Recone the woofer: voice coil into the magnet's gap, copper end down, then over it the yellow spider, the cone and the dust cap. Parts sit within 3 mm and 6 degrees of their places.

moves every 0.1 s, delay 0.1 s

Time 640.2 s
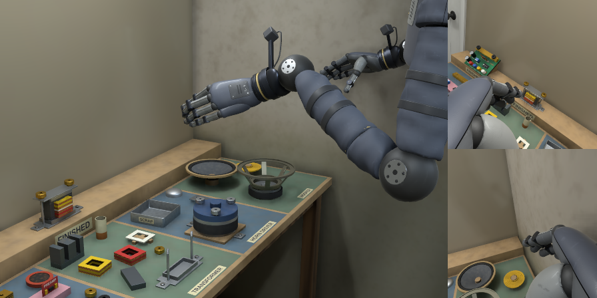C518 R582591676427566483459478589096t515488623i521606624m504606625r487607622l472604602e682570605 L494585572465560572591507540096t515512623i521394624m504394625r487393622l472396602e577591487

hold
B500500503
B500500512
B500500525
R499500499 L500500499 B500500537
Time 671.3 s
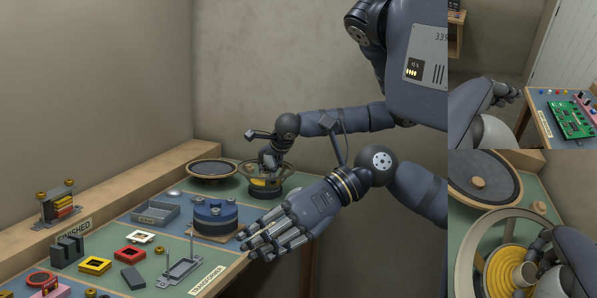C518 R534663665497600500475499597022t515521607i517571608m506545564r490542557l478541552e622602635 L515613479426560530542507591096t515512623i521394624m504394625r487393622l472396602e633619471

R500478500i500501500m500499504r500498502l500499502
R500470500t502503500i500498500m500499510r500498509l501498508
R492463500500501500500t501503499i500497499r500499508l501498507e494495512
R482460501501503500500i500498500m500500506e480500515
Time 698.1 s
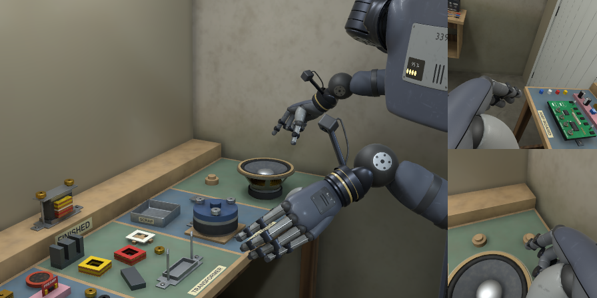C518 R547630671448582476462503592070t515488623i515604624m506543574r490540566l479539560e652575627 L515613479426560530542507591096t515512623i521394624m504394625r487393622l472396602e633619471

R514491508494497515500e507499484
R513492508495497514500e505500488
R512493507495497513500e502504490
R511494506495497511500e499509489
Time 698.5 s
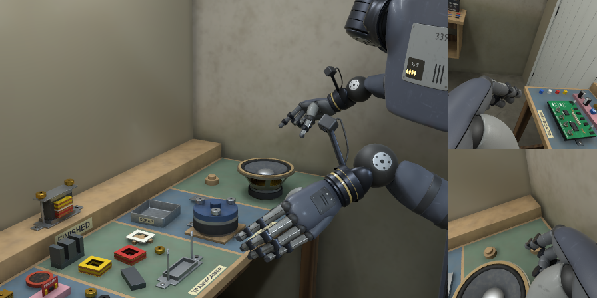C518 R553626675433567468458501591070t515488623i515604624m506543574r490540566l479539560e655574620 L515613479426560530542506591096t515512623i521394624m504394625r487393622l472396602e633619471

R507495503497498508500e498509491
R504497501498499506500e498507494
R501498500499499503500
hold
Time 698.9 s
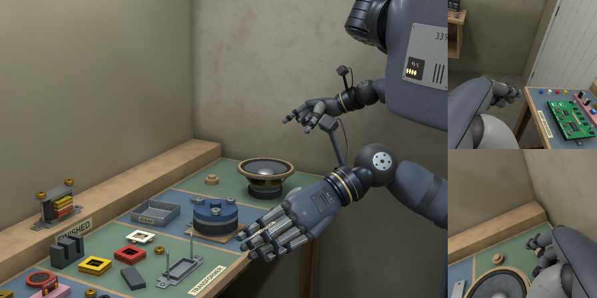C518 R555624676427558464455500590070t515488623i515604624m506543574r490540566l479539560e655577616 L515613479426560530542507591096t515512623i521394624m504394625r487393622l472396602e633619471

hold
hold
hold
hold
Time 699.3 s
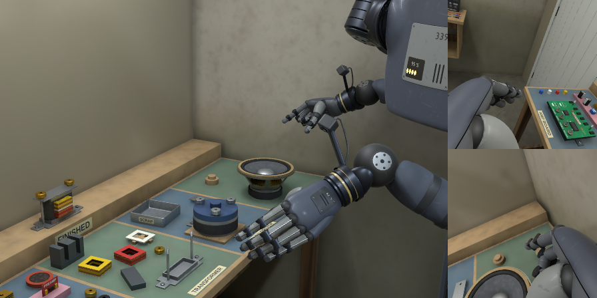C518 R555624676427558463455500589070t515488623i515604624m506543574r490540566l479539560e655578616 L515613480426560530542507591096t515512623i521394624m504394625r487393622l472396602e633619471

hold
hold
hold
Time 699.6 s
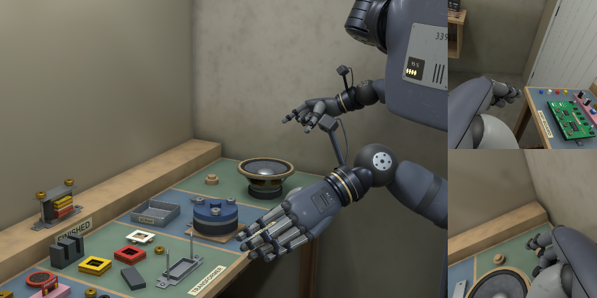C518 R555624676427558463455500589070t515488623i515604624m506543574r490540566l479539560e655578616 L515613479426560530542507591096t515512623i521394624m504394625r487393622l472396602e633619471

hold
hold
hold
hold
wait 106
done
